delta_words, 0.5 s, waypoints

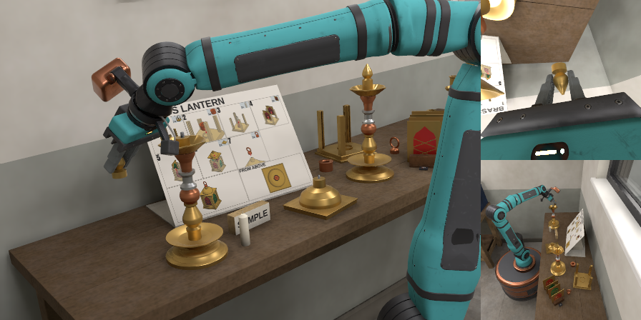R -257 281 987, -57 75 35, -52 0 -85, 27. Camera 516, -3 29 96, 100 9 0

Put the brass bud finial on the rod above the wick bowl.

R right 79 up 80 away 52 ccw 9 close 27
